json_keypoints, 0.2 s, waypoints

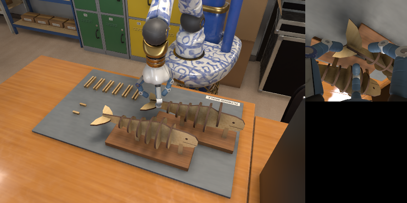R 518 93 137, -1 1 -100, -19 98 1, 54, tips 0 -37 137, 30 17 137, -30 17 137. Base. Camera 1045 424 686, -62 -41 -67, -55 84 -1
{"arm": {"points": [518.9, 91.1, 256.7, 525.4, 56.3, 136.2, 511.1, 129.2, 137.2], "thumb": [0.0, -36.9, 137.3], "index": [29.6, 17.2, 137.4], "middle": [-29.6, 17.4, 137.4]}, "base": [0.0, 0.0, 0.000]}

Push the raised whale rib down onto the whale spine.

{"arm": {"points": [504.5, 88.6, 295.5, 513.7, 39.0, 175.2, 495.3, 139.3, 175.7], "thumb": [0.0, -50.9, 146.3], "index": [43.6, 25.2, 146.4], "middle": [-43.7, 25.4, 146.4]}, "base": [0.0, 0.2, 0.000]}
